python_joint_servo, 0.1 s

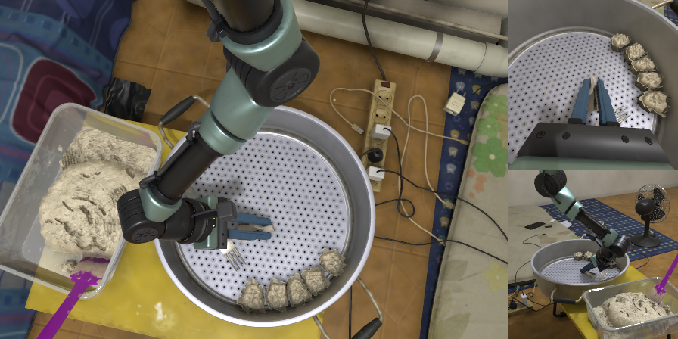R joints 73 -23 -26 74 14 -94 29, 182 122 276, -16 71 -68, 98 22 0, 14. Torso joints 309. Camera 277 117 1088, -24 -4 -97, -21 98 1
arm.servo_j([1.271, -0.397, -0.461, 1.290, 0.239, -1.645, 0.505])
arm.gripper.move(0.014)
torso.move(0.309)

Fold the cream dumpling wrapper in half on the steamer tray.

pass
